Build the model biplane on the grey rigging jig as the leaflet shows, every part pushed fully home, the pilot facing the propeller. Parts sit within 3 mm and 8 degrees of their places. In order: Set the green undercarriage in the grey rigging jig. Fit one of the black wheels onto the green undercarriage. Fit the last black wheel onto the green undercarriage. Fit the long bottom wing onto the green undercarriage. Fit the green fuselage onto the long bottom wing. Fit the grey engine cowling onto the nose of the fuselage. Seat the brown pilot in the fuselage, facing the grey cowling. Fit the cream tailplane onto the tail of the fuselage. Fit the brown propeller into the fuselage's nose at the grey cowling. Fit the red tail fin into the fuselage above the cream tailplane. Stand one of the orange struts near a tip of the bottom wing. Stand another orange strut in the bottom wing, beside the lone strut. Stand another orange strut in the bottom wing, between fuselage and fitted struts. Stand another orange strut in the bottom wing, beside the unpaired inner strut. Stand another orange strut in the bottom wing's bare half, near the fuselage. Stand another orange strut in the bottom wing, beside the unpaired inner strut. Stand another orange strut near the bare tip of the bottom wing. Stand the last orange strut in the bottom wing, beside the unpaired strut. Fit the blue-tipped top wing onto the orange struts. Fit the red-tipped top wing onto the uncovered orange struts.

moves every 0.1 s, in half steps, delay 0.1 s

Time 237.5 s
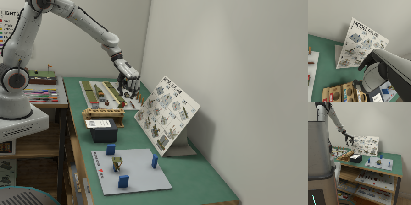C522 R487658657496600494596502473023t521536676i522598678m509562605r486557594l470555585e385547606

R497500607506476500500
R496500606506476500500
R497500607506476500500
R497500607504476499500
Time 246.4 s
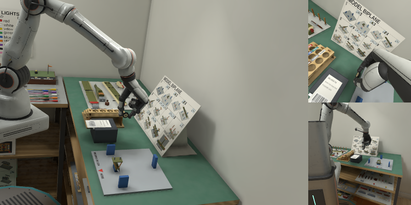C522 R492658585474596499590525537013t522543676i522589678m509564589r485561580l469560572e388546583

R499498391503500492500
R499500391501502490500
R499500391500502489500
R499500394500502489500
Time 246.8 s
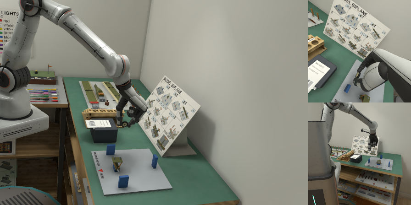C522 R493658561481598502591517537013t522543676i522589678m509564589r485561580l469560572e389547577

R499498391499502487500
R499498394497504486500
R497504395496504487500
R497510404496504487500
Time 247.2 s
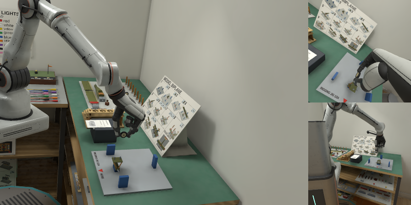C522 R493659537491600502594508535013t522543676i522589678m509564589r485561580l469560572e390549569

R497524415497502489500
R499536434499502490500
R500546455499502493500
R499552473
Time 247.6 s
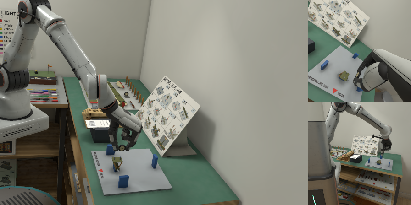C522 R494666522498600502594501533013t522543676i522589678m509564589r485561580l469560572e394552561

R499552487
R499548496499500499500
R499542501
R497540503
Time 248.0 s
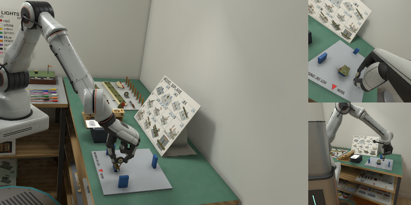C522 R494677519499600501594501533013t522543676i522589678m509564589r485561580l469560572e398556557

R500538503
R500538503
R499536501
R499534501
